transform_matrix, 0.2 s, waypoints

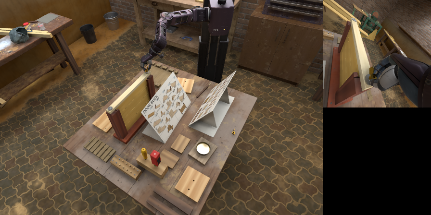R 566 -530 350, 8 -10 -99, 28 -95 11, 10, tips 13 24 104, 20 49 105, 5 45 105, -8 35 48, -16 30 49. Base. Camera 1628 -281 1232, -63 -11 -77, -7 99 -8
matrix: 0.957 0.278 0.078 0.566 0.285 -0.954 -0.096 -0.530 0.048 0.114 -0.992 0.350; gripper: 0.010; thumb: 0.013 0.024 0.104; index: 0.020 0.049 0.105; middle: 0.005 0.045 0.105; ring: -0.008 0.035 0.048; little: -0.016 0.030 0.049
base: 0.000 0.000 0.000

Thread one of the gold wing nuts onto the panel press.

matrix: 0.957 0.279 0.078 0.567 0.286 -0.954 -0.096 -0.530 0.048 0.114 -0.992 0.347; gripper: 0.000; thumb: 0.013 0.031 0.102; index: 0.019 0.044 0.103; middle: 0.005 0.042 0.103; little: -0.015 0.030 0.049
